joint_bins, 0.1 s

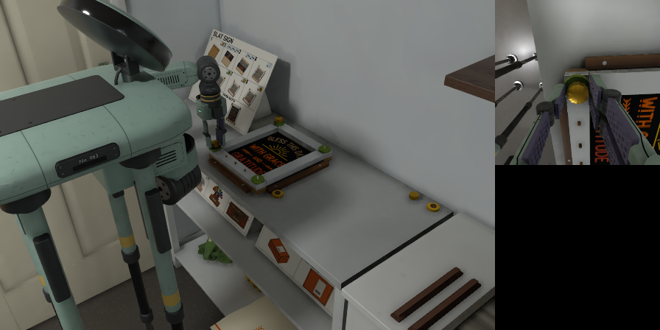R joints -111 110 67 130 60 94 -111, 476 206 68, 0 0 -100, 100 -6 0, 31. Torso joints 569. Base. Camera -186 -972 848, 46 70 -55, 81 -58 -5

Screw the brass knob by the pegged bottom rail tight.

128 128 128 128 128 128 127 66 128 128 128 128
